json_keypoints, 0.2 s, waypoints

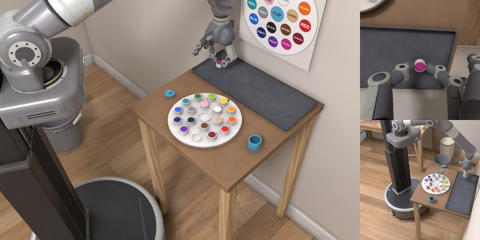R 642 281 854, -1 2 -100, -49 87 2, 23, tips 0 -24 175, 30 108 170, 0 22 178, -30 108 169. Base. Camera 312 -786 1687, 10 69 -72, 98 -21 -7
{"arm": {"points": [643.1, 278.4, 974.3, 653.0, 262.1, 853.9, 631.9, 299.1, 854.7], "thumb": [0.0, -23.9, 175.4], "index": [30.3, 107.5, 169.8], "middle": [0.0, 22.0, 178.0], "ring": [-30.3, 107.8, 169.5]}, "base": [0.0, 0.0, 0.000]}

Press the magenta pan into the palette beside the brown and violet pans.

{"arm": {"points": [626.5, 246.0, 979.1, 632.3, 236.2, 858.9, 618.6, 260.2, 859.4], "thumb": [0.0, -16.3, 172.7], "index": [30.3, 99.6, 174.8], "middle": [0.0, 9.1, 173.9], "ring": [-30.3, 99.8, 174.5]}, "base": [0.1, 0.0, 0.000]}
